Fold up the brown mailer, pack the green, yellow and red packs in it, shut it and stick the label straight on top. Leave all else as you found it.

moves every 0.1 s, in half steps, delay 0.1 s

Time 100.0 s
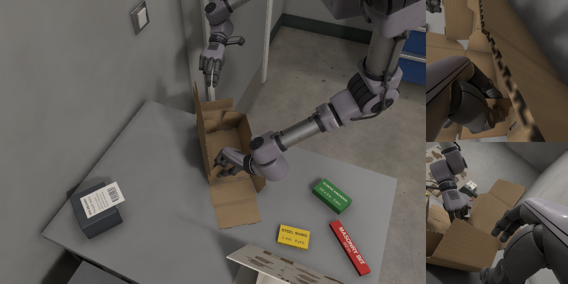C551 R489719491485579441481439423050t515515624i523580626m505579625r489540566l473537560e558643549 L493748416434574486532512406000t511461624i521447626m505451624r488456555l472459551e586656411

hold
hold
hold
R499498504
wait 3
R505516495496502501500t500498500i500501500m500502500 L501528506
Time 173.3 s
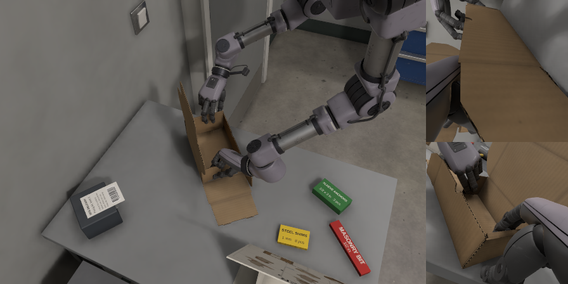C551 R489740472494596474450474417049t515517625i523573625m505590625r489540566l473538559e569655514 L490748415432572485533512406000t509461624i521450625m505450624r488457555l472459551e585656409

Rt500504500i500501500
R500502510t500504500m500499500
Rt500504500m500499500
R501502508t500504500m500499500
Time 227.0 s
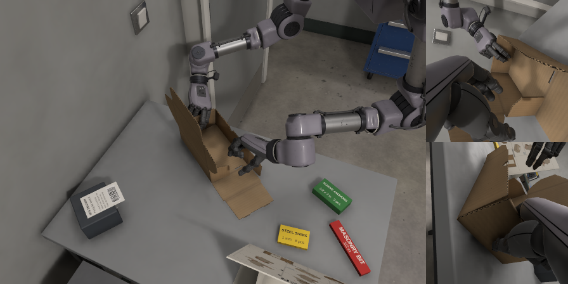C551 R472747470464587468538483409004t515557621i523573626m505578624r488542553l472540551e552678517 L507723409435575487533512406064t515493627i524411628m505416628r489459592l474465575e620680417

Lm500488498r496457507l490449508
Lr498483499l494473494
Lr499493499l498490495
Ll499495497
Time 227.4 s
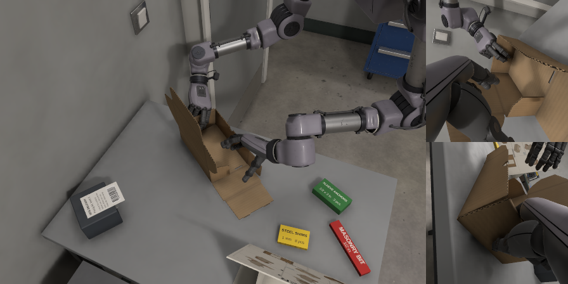C551 R472747470464587468538483409004t515557621i523573626m505578624r488542553l472540551e552678517 L507723409435575487533512406096t515512623i526398626m505394625r484397622l461403606e620680417

Ll500498499
hold
Ll500501501
Ll500500501
Ll500499500
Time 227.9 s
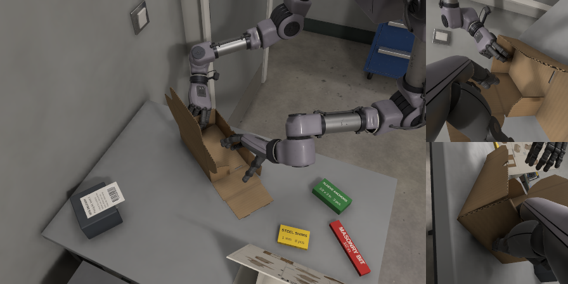C551 R472747470464587468538483409004t515557621i523573626m505578624r488542553l472540551e552678517 L507723409435575487533512406096t515512623i526398626m505393625r484394622l460398603e620680417

hold
hold
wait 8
L513494506515504496500
L524486512528506492500
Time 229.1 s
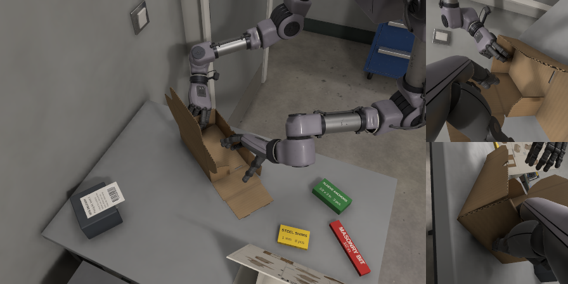C551 R472747470464587468538483409004t515557621i523573626m505578624r488542553l472540551e552678517 L507723409435575488533513407096t515512623i526398626m505393625r484394622l460398603e620680417

L531484511534506489500
L532488513534506489500
L531492511534506487500
L531494511534504487500
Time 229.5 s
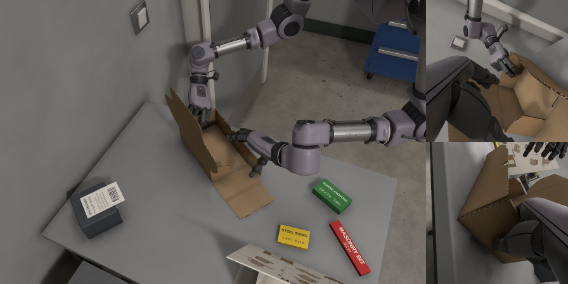C551 R472747470464587468538483409004t515557621i523573626m505578624r488542554l472540551e552678517 L513720412441580509531532411096t515512623i526398626m505393625r484393622l460398603e624678406

L531498509535504485500
L531502507533504485500
L528504502533504485500
L526510502533504483500
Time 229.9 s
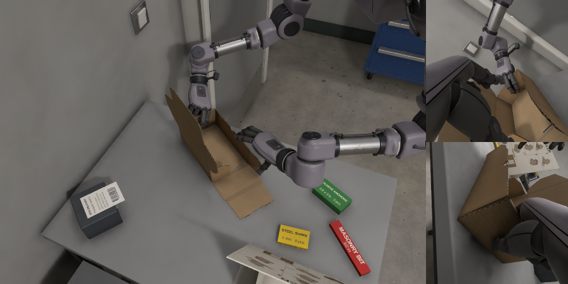C551 R472747470464587468538483409004t515557621i523573626m505578624r488542554l472540551e552678517 L519719415450581530533550420096t515512623i526398626m505393625r484393622l460398603e627675395

L522520499533504483500
L516532502533502485500
L504556511528502486500
L496570524522502489500
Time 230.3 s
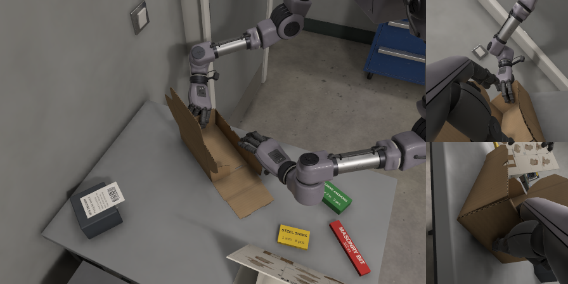C551 R472747470464587468538483409004t515557621i523573626m505578624r488542554l472540551e552678517 L523724415460577550538563433096t515512623i526398626m505393625r484393622l460398603e624674389

L495550521513502494500
hold
L504504501
hold
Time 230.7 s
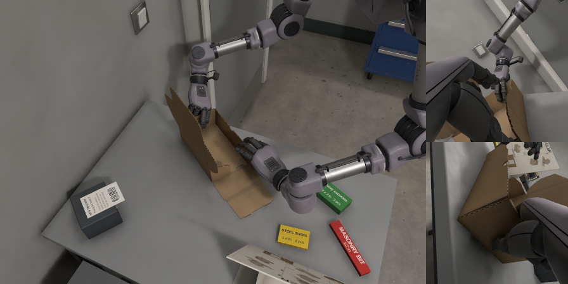C551 R472747470464587468538483409004t515557621i523573626m505578624r488542554l472540551e552678517 L522732419463574556540567438096t515512623i526398626m505393625r484393622l460398603e617677393

hold
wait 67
L524502526500484500500
L541504549500472500500
R509524507 L530514555502478498500
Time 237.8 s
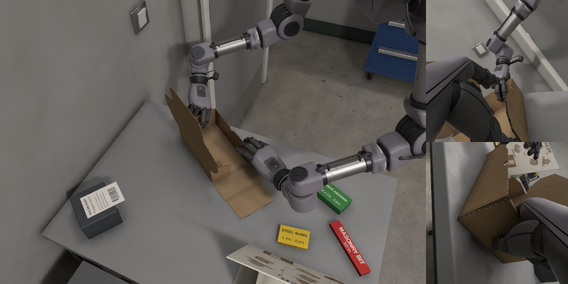C551 R472747470464587468538483409004t515557621i523573626m505578624r488542554l472540551e552678517 L523732420461574555542567439096t515512623i526398626m505393625r484393622l460398603e620677394

L491522545500490500500
L472528540
L472528536500500500500
L467518501
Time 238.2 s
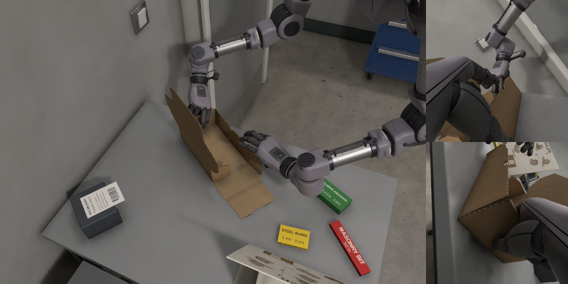C551 R472747470463587468538482409004t515557621i523573626m505578624r488542554l472540551e552678517 L524736430456574550548567444096t515512623i526398626m505393625r484393622l460398603e623678406

L463506464
L453500452
L442500469
L436500492
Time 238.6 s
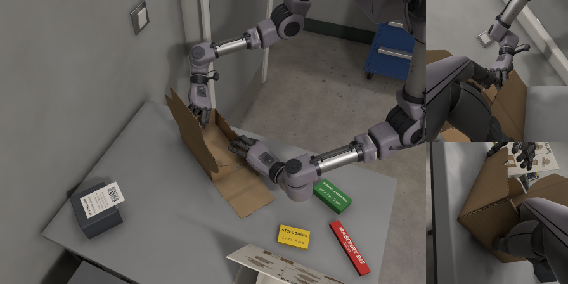C551 R472747470463587468538483409004t515557621i523573626m505578624r488542554l472540551e552678517 L515738426456574551548567444096t516512623i526398626m505393625r484393622l460398603e614680403

L436502510
L441500531
L452500547t498499500
L471500554
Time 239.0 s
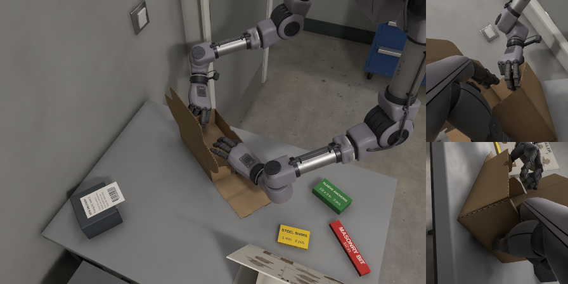C551 R472747470463587468538483409004t515557621i523574626m505578624r488542554l472540551e552678517 L501738427456574551548567444096t516514622i526398626m505393625r484393622l460398603e601681405

L488500555t499497501
L504502555
L511502550
L511502532t500497501
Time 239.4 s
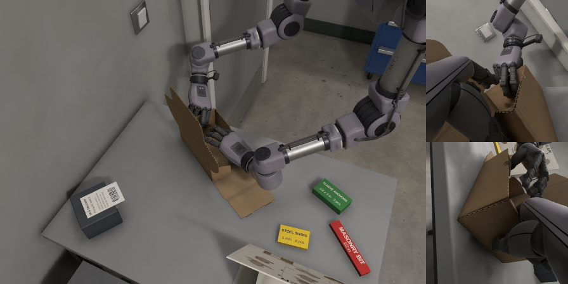C551 R472747470463587468538482409004t515557621i523574626m505578624r488542554l472540551e552678517 L497738438456574551548567443096t514514622i526398626m505393625r484393622l460398603e597682414

L507500507t501497501
L504498476
L503494452
L503492438
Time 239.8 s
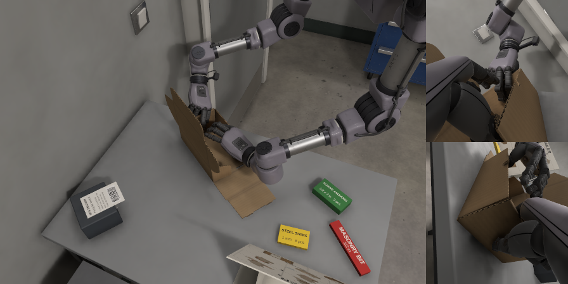C551 R472747470464587468538482409004t514557621i523574626m505578624r488542554l472540551e552678517 L498738440456574551548567443096t514511623i526398626m505393625r484393622l460398603e598682416

L505490438t501500500
L515484444t501501500
L526480447t500502500
L534478449
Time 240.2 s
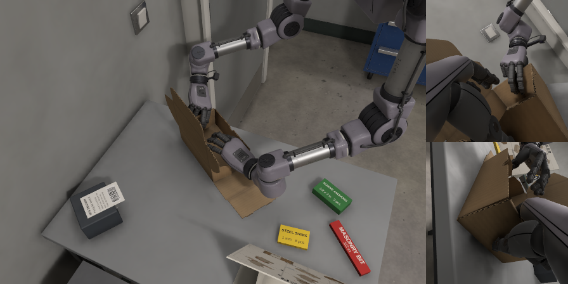C551 R472747470464587468538482409004t514557621i523574626m505578624r488542554l472540551e552678517 L499735428456574551548567443096t515510624i526398626m505393625r484393622l460398603e600681406

L534476453t500495501i500499500m500502500r500502500l500501501
L534480453497502495500t500492501i500503500m500506500r500505500l501504502
L534486453491504491500t500491501i499507500m500509500r501508500l501506503
L534488453487504490500t500493501i500504500m500510500r501510500
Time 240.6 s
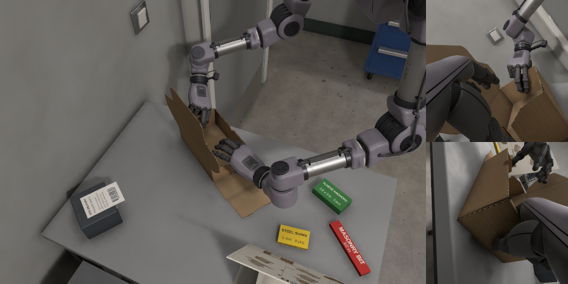C551 R472747470464587468538482409004t514557621i523573626m505578624r488542554l472540551e552678517 L505731417457575550549566442095t515507624i526398626m505395625r484396622l461399604e607679396

L531490456487504490500i500503500m500505500r500504500l501503501
L522494473493504493500i500499500m500499500r500504500
L509498491t500492500i500504500m500499500
Lt500501500i500500499m500502500r500500499
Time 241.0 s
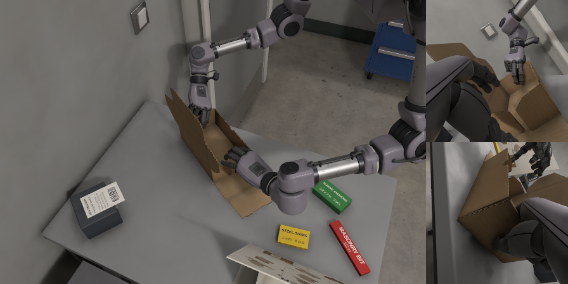C551 R472747470464587468538482409004t514557621i523573626m505578624r488542554l472540551e552678517 L511728408464582545551558436082t515501625i525404626m505404625r485404622l463409608e612677389

Lt500499500i500501500m500501500r500501500
L501504504t500506500i500498500r500498500l499495498
L497514522504498503500t500507499i500495500m500495500r500495500l499494497
L493526543505496505500t500510499m500492500r499492500l499493497
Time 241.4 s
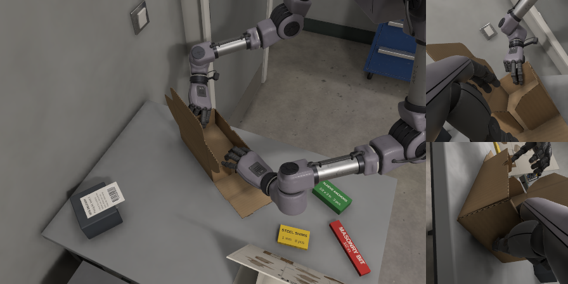C551 R472747470464587468538482409004t514557621i523573626m505578624r488542554l472540551e552678517 L511729408464581545551558436082t515501625i525404626m505404625r485404622l463408608e612677389

L492532555507496507500t500510498i501491499m500491500r499492500l499493497
L491532557509496507500i501495500r499494500
L490530555509496507500i500496499l499493497
L487528557507496507500r500498500
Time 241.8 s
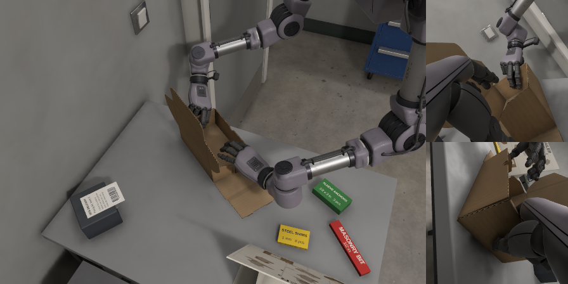C551 R472747470464587468538482409004t514557621i523574626m505578624r488542554l472540551e552678517 L508735420458577549550564442096t515512623i526395625m505394625r484395622l461401605e609680398

L471518554505502505500
L455508554502508500500
L458500552500512500500
L477500557500512500500
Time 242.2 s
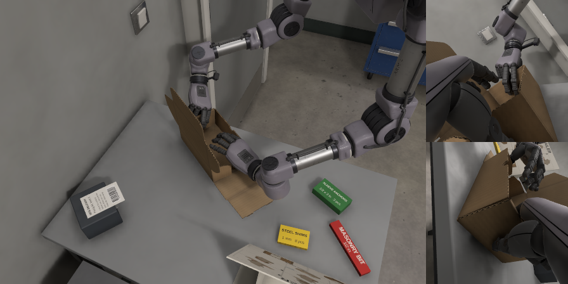C551 R472747470463587468538482409004t514557621i523574626m505578624r488542554l472540551e552678517 L501738431458574552546567442096t515513623i526394624m505394625r484393622l461400604e601681406

L497502556500514500500
L508502552500514498500
L515500545500514498500t500498501
L521500536500514500500
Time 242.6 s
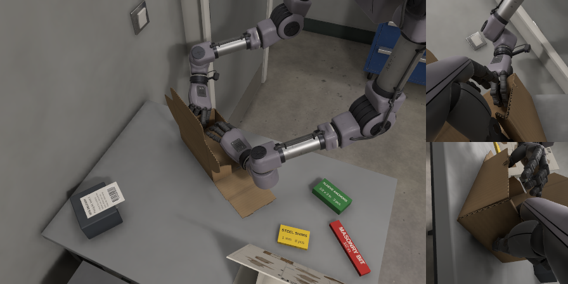C551 R472747470463587468538482409004t514557621i523574626m505578624r488542554l472540551e552678517 L500738442463574556541567438096t515514622i526394624m505394625r484393622l461400604e594681414

L520502525500512500500t501497501
L516502515
L511502510
L506500501
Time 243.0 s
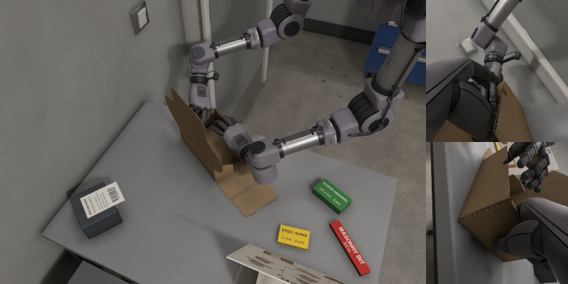C551 R472747470463587467538482409004t514557621i523573626m505579624r488542554l472540551e552678517 L503738447467574558536567435096t515512623i526394624m505394625r484393622l461399604e594681417

L498498475500494500500
L489496450500486500500
L488496435500482500500t501500500
L490494436500480500500
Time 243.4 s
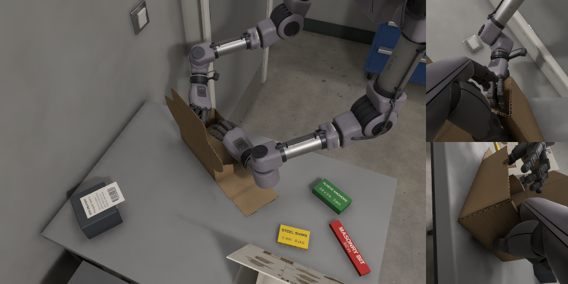C551 R472747470463587467539482409004t514558621i523574626m505579624r488542554l472540551e552678517 L501737440463574556540567438096t515511623i526394624m505394625r484393622l461399604e595681414

L506488436500484500500t500501500
L524482435500490500500
L535478432500492500500
L534478436498492498500
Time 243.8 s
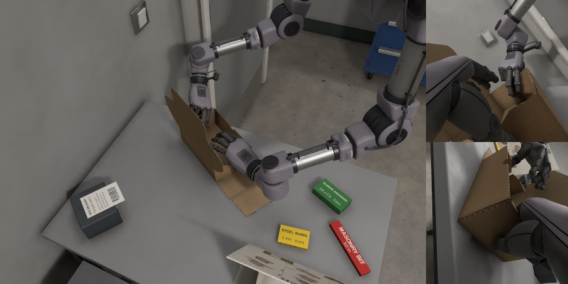C551 R472747470463587467539482409004t514558621i523574626m505579624r488542554l472540551e552678517 L503734426458574552546567442096t515512623i526394624m505394625r484393622l461399604e601681405

L534482436493494493500
L534488436486496488500
L534490434482496485500
L531492440484494485500
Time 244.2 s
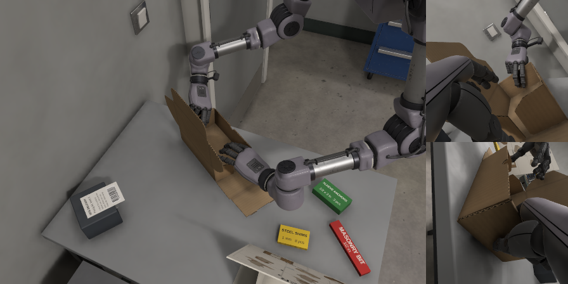C551 R472747470463587467539482409004t514558621i523574626m505579624r488542554l472540551e552678517 L509730412461580545552560439096t515512623i526394624m505394625r484393622l461399604e611679394

L522496461489496490500
hold
hold
L504500503
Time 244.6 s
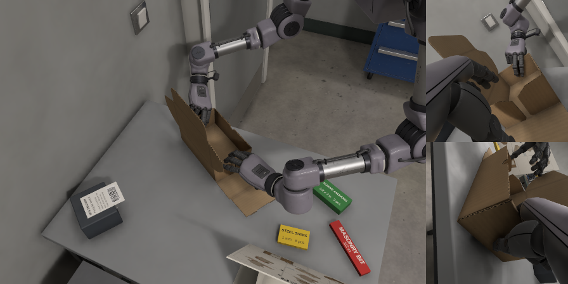C551 R472747470463587467539482409004t514558621i523574626m505579624r488542554l472540551e552678517 L513730405464585539557553437096t515512623i526394624m505394625r484393622l461399604e615676389

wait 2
Lm500506500r500502500
Lm500527495r502521500l501506503
Li500501500m500552476r504552486l507533504
Lm500554455r505563457l512559485
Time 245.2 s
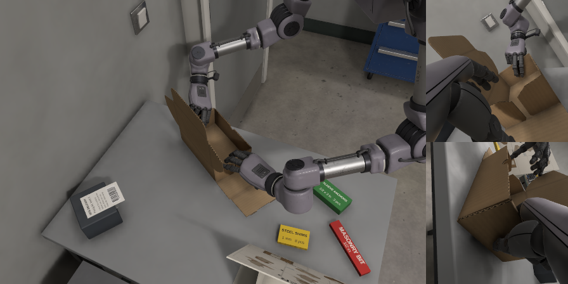C551 R472747470463587467539482409004t514558621i523574626m505579624r488542554l472540551e552678517 L513730405464585539557553437096t515512623i526394624m505403625r484399622l461400605e616676389

Lm500534459r503543447l511555458
Lr501516459l505529453
Lr500501486
Lm500500494r500500495l500500491
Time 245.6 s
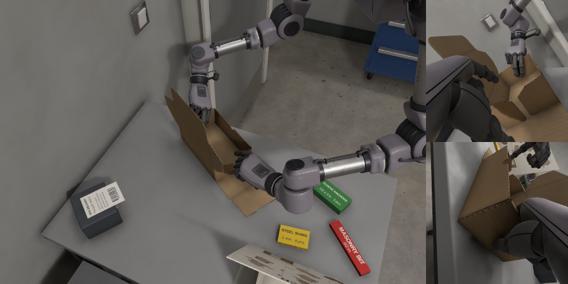C551 R472747470463587467539482409004t514558621i523574626m505579624r488542554l472540551e552678517 L513730405464585539557553437071t515512623i526395624m505456580r489460572l473464571e616676389

L504502499t500499500i499507501l500500497
L517496484491500493500t500495501i499510501l500500498
L529494470482500483500t500492501i499512501
L531508466479498479500t500490501i499511498
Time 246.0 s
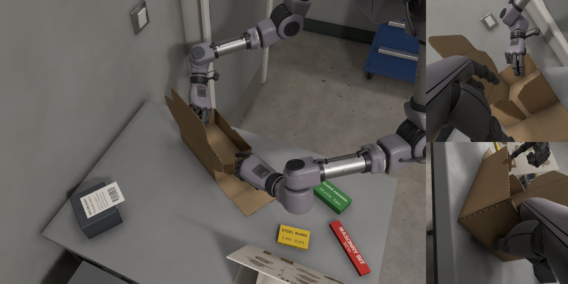C551 R472747470463587467539482409004t514558621i523574626m505579624r488542554l472540551e552678517 L514729404466586537558551436066t515510623i525402625m505456574r489460567l473463560e617676388

L525528469477496476500t500490500i499511493
L522542473475494476500t500490496i500511489
L520552473475494478500t500489491i500508488
L520568477479494481500t500489487i500504493
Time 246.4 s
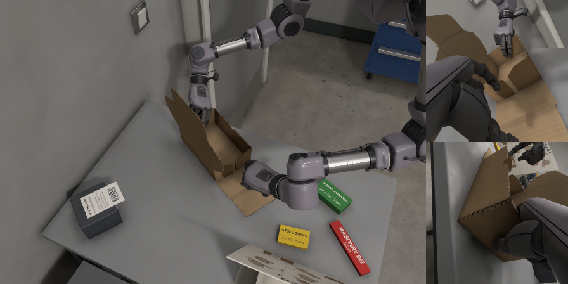C551 R472747470463587467539482409004t514558621i523574626m505579624r488542554l472540551e552678517 L519734396480595522566530431046t516498624i524417619m505456574r489460567l473463560e618676389

L517574482482494483500t500490491i500501500
L513552492488496488500t500489500i499510497m500500498r500499498l500499498
Lt500500498i500502497m500501500r500500499l500499500
Lt500500499i500499500
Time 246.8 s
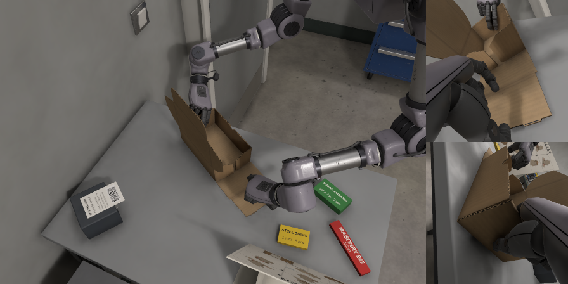C551 R472747470463587467539482409004t514558621i523574626m505579624r488542554l472540551e552678517 L523747392491599509571513431030t516484613i524423613m505456574r489460566l473463559e615678395

Lt500503494i501495499m500500501r500500501l500500501
hold
L500502498i500500498
L500504498t500500499
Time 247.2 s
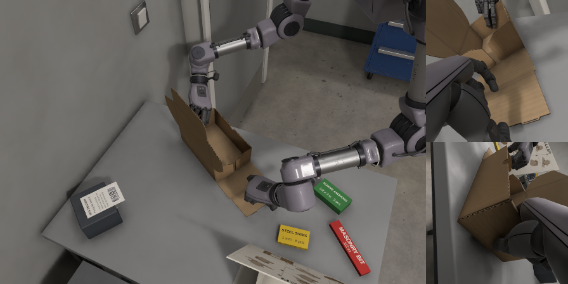C551 R472747470463587467539482409004t514558621i523574626m505579624r488542554l472540551e552678517 L523747392491599509571512431030t516485609i524423610m505456574r489460566l473462559e615678395

L500514500
L502526502
L501532504
L499530506
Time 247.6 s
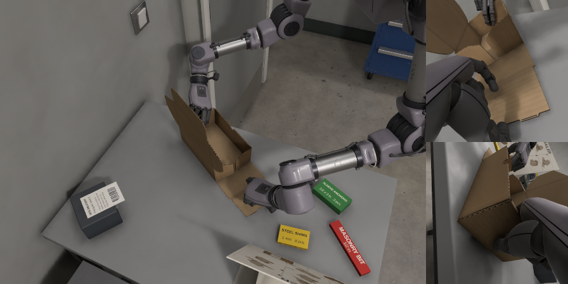C551 R472747470463587467539482409004t514558621i523574626m505579624r488542554l472540551e552678517 L522751391491599509571512431030t516485608i524423610m505456574r489460566l473462559e613679396

L494520513
L491508519
L495508517
hold
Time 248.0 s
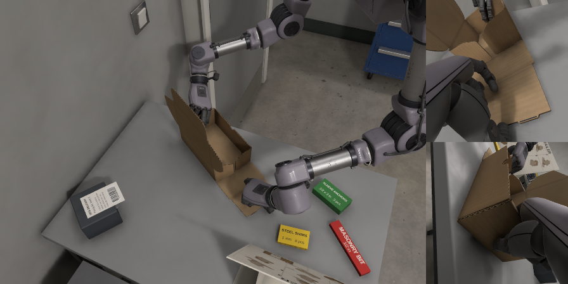C551 R472747470463587467539482409004t514557621i523573626m505579624r488542554l472540551e551678517 L521753393492599507571511431031t515486608i524423610m505456574r489460566l473462559e610679398

Lt500498500
L500508512504500503500
hold
Lt500497500
L498506512504500503500
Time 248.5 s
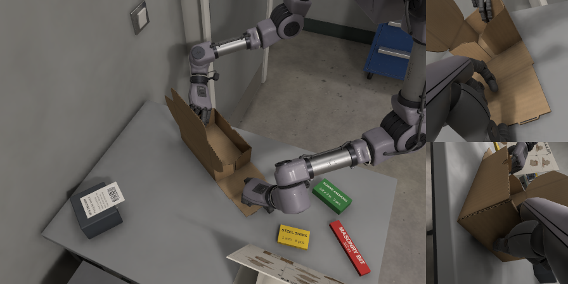C551 R472747470463587467539482409004t514557621i523573626m505579624r488542554l472540551e551678517 L521753393492599508571511430032t515486609i524423610m505456574r489460566l473462559e610680399

L495484517511500510500
L492460523519500519500t500496500
L486444528525498524500
L481440533530498529500t502492497
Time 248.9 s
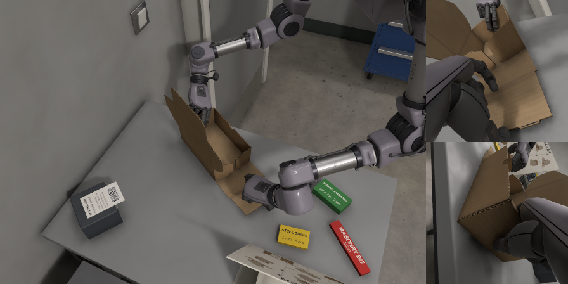C551 R472747471463587467538482409004t514557621i523573626m505579624r488542554l472540551e551678517 L520748395484598515569522431035t513490611i524423610m505456574r489460566l473462559e613679396

L477446543532500529500t503490496
L474454549532500529500t504489495
L469468556534498531500t504489496
L476484551532498529500t503493497
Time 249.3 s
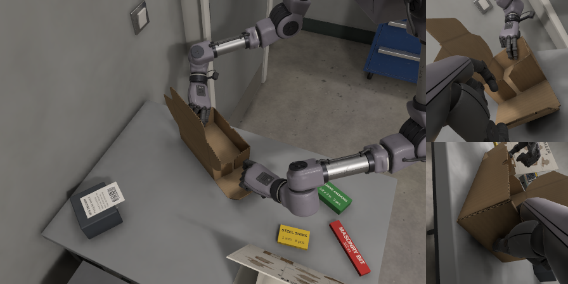C551 R472747471463587467538482409004t514557621i523573626m505578624r488542554l472540551e551677518 L515735401467589532563546437027t515482607i524423610m505456574r489460566l473462559e618676390

L507492507520496517500t502500500
L538490461t501503501
L554486435502496502500t500503502
L555486432500494500500t500504502
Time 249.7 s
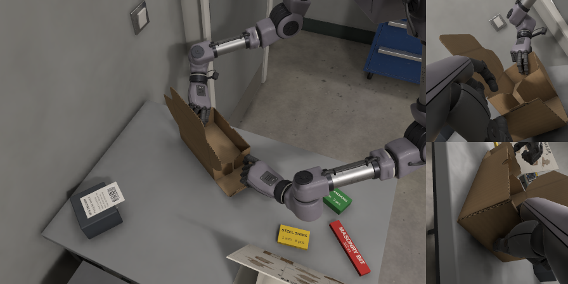C551 R472747471463587467538482409004t514557621i523573626m505578624r488542554l472540551e551678518 L517732400457581541558559444024t517479606i524423610m505456574r489460566l473462559e620674386

L557488434498494498500t499505502
L552488437498496498500t499504501
L532492460
L514498486
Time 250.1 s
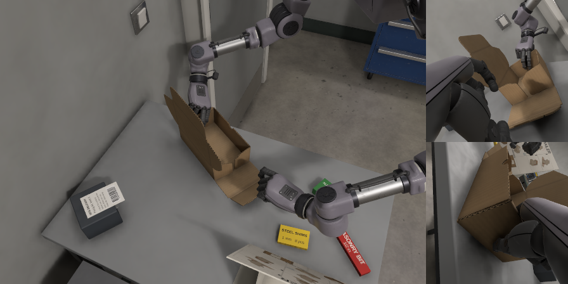C551 R472747471463587467538482409004t514557621i523573626m505578624r488542554l472540551e551678518 L527729387456582538561558446030t516484608i524423610m505456574r489460566l473462559e628664371

Lt499500500
hold
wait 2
L505500497
L507500495
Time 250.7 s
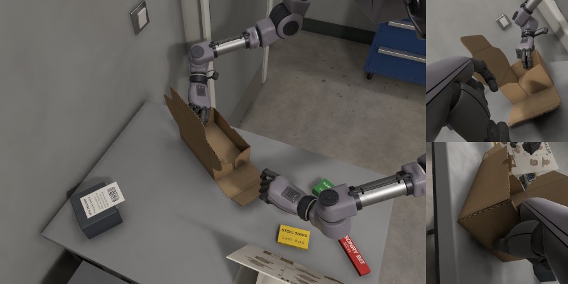C551 R472747471463587467538482409004t514557621i523573626m505578624r488542554l472540551e551678518 L528729387456581538561558446030t515484608i524423610m505456574r489460566l473462559e629663370

hold
hold
L504502499
hold
Lt500501501i500499502m500500501
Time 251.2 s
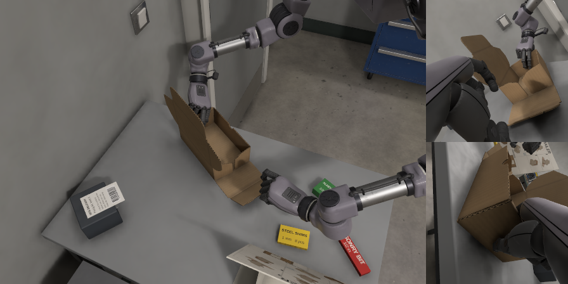C551 R472747471463587467538482409004t514557621i523573626m505578624r488542554l472540551e551678518 L528729386456581538561558446030t515484608i524423610m505456574r489460566l473462559e629663369

Lt500504508i500493510m500499512
Lt500513514i501483515m500486535
Lt500523514i502478512m500463547
Lt500523507i501483505m500443537
Lm500455517
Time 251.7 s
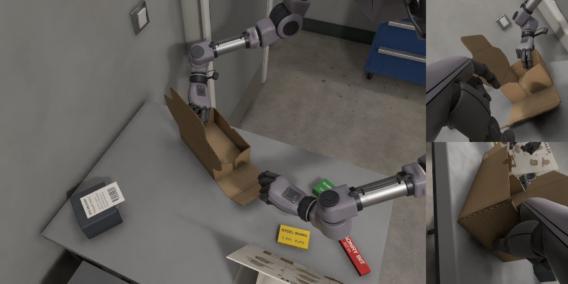C551 R472747471463587467538482409004t514557621i523573626m505578624r488542554l472540551e551678518 L528729386456581538561558446057t515497622i525405624m505445608r489460566l473462559e629663369

Li500496500m500473502
Li500497500m500488500
Lm500493500
hold
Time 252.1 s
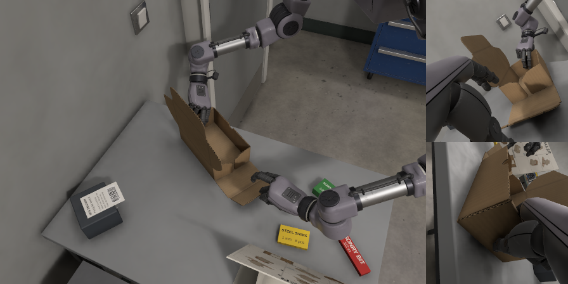C551 R472747471463587467538482409004t514557621i523573626m505578624r488542554l472540551e551678518 L528729386456581538561558446096t515512623i526395625m505397625r489460566l473462559e629663369

hold
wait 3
L501508504498498498500t500496501i500501500m500501500
L499514508497498495500t500491501i500504500m500504500
L496516512497498495500t500488501i499506500m500508500
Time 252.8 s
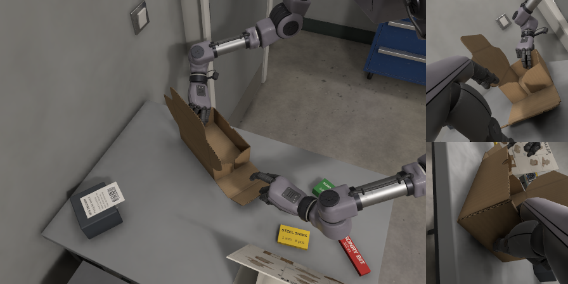C551 R472747471463587467538482409004t514557621i523573626m505578624r488542554l472540551e551678518 L528730386457582538561557446096t515511623i526397625m505394625r489460566l473462559e629663370

L497516510497498495500t500487501i499506499m500510500
L498516512497498495500t500488500i500505498m500511500
L498516512t500493500i499506499m500511500
L498518512497500495500t500494500i499508500m500511500
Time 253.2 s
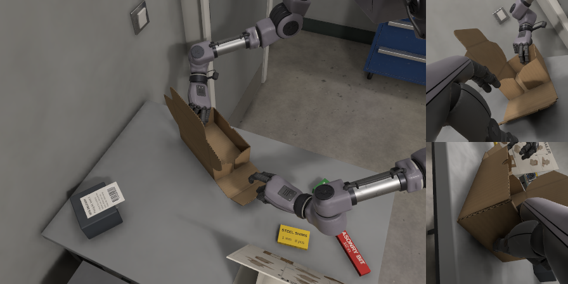C551 R472747471463587467538482409004t514557621i523573626m505578624r488542554l472540551e551678518 L526733389459584535564554445076t515496624i525407626m505405625r489460566l473462559e628666374

L498518510497500495500t500495500i499506500m500505500
L497516510497498495500i499505500m500505500
L498520510496498497500t500499500i500501500m500501500
L499536508t500495500i500503500m500504500r500500499l500500499
